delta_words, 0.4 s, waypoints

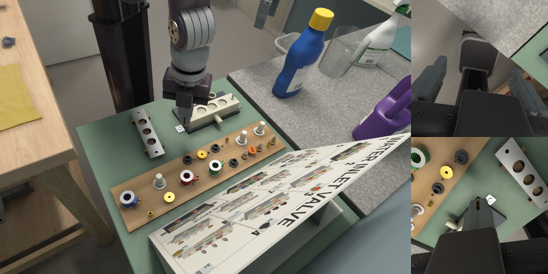R 0 434 386, 0 100 0, -99 0 12, 3. L 227 350 748, 0 100 0, -49 0 -87, 94. Base. Camera 536, 9 79 60, 99 -11 0

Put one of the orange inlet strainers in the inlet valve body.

R right 10 up 1 away 92 cw 39 close 3 L right 0 tipaway 0 B500500501
